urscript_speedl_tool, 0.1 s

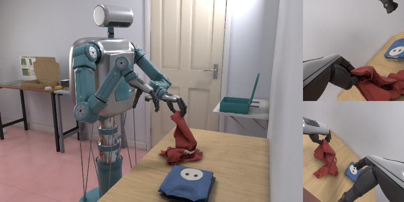R -29 309 1154, 0 100 0, 91 0 -42, 96, tips 15 -12 123, 21 106 124, 4 106 125. L 147 389 1288, 39 88 -29, -71 48 51, 1, tips 17 -42 122, 21 -59 125, 5 -57 124. Base. Camera 580, 0 24 97, 100 0 0

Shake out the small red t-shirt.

speedl(in_tool([0.000, 0.000, 0.000, 0.00, 0.00, 0.00]), a=5) # right
rq_move(0) # right
set_thumb([0.000, 0.000, 0.000]) # right
set_index([0.000, 0.000, 0.000]) # right
set_middle([0.000, 0.000, 0.000]) # right
speedl(in_tool([-0.060, -0.105, -0.111, 0.24, 0.05, -0.02]), a=5) # left
rq_move(255) # left
set_thumb([0.000, 0.000, 0.000]) # left
set_index([0.000, 0.000, 0.000]) # left
set_middle([0.000, 0.000, 0.000]) # left
set_base([0.000, 0.000, 0.00])
